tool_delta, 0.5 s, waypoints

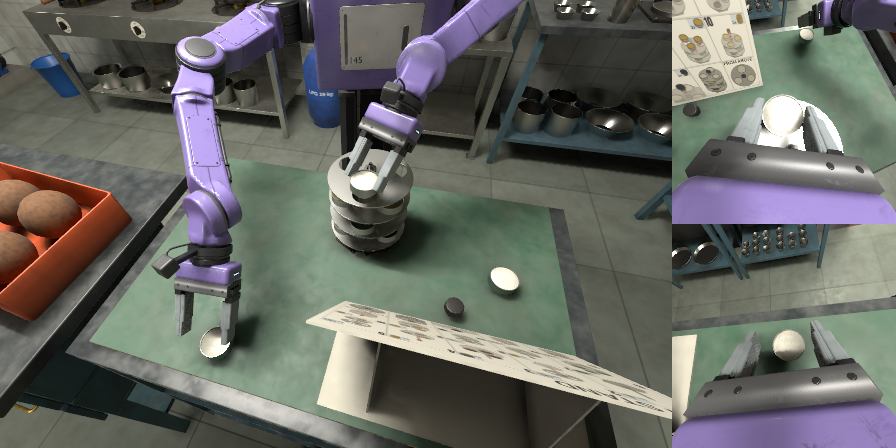R -248 521 195, -14 71 -70, -98 0 20, 72. L 36 392 424, -47 71 -53, -75 0 66, 54. Camera 613, -4 78 63, 100 5 0

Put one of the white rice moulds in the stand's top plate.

R500500501500500500500 L485500514500500500518
